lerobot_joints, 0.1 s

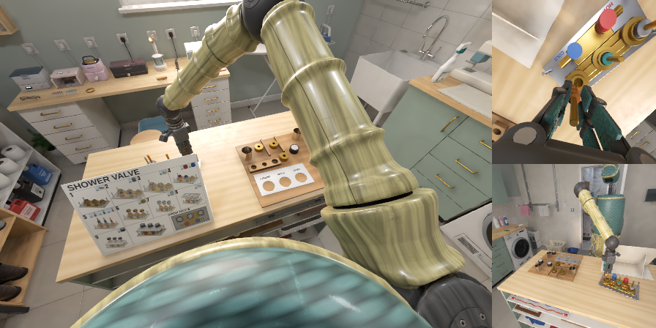R joints 117 -1 36 86 -46 -48 124, 781 85 990, 0 -2 -100, 94 35 -1, 18. Torso joints 771. Base. Head -16 50. Camera 124 -21 1614, 61 -18 -77, -27 -96 0
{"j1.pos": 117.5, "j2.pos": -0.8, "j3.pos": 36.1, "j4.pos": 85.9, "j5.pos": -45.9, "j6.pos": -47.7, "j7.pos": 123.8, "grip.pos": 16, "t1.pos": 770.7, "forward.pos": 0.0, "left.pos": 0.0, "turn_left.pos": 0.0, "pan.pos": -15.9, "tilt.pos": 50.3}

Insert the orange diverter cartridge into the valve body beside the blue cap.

{"j1.pos": 116.3, "j2.pos": -1.8, "j3.pos": 35.9, "j4.pos": 84.7, "j5.pos": -46.0, "j6.pos": -46.9, "j7.pos": 124.1, "grip.pos": 9, "t1.pos": 771.0, "forward.pos": 0.0, "left.pos": 0.0, "turn_left.pos": 0.0, "pan.pos": -15.9, "tilt.pos": 50.2}
